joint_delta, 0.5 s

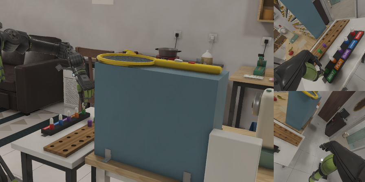R joints 89 36 -62 113 -117 104 -114, 482 -123 288, 0 0 -100, 100 0 0, 96, tips 15 -12 123, 21 106 124, 4 106 125, -13 107 122, -28 104 102. L joints 36 74 -43 114 61 -55 25, 468 332 79, 1 -1 -100, -97 23 -1, 3, tips 15 -34 124, 16 -58 125, 7 -45 64, -10 -41 57, -22 -41 52. Torso joints 341. Base. Camera 1472 -647 538, -55 79 -27, 81 58 4

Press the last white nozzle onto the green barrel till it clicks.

L490499496498490512504497t500493498i501507498m500501500r500500500l500500500 B500500500
